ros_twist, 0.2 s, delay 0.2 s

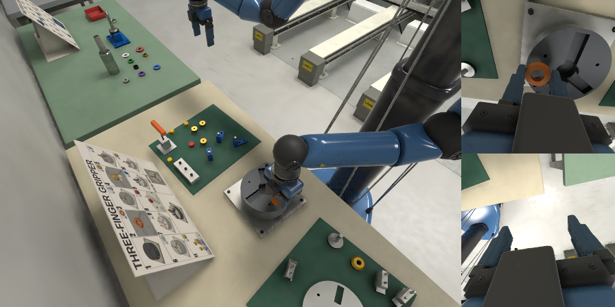R 242 -704 227, 0 0 -100, 0 -100 0, 94. L 433 -19 109, 0 1 -100, 0 -100 -1, 41. Base. Camera 698 161 763, -31 -49 -82, -81 58 -5

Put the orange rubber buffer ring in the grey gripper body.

right_twist: {linear: {x: 0.000, y: 0.000, z: 0.000}, angular: {x: 0.00, y: 0.00, z: 0.00}}
right_gripper: {position: 0.094}
left_twist: {linear: {x: -0.004, y: -0.078, z: -0.052}, angular: {x: 0.00, y: 0.00, z: 0.00}}
left_gripper: {position: 0.039}
cmd_vel: {linear: {x: 0.000, y: 0.000}, angular: {z: 0.00}}
